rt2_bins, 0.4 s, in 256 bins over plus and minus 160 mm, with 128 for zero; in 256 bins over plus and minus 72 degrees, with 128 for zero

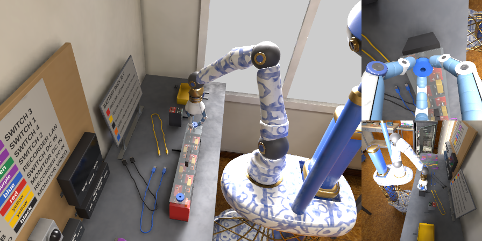R 385 -215 154, -1 0 -100, -72 69 1, 25, tips 0 -19 145, 19 11 146, -18 11 145. Base. Camera 304 771 1075, 11 -73 -67, -99 -16 2

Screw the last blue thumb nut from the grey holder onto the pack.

0 128 128 128 128 128 100 237 128 128 128 128 128 128 128 128 128 128 128 128
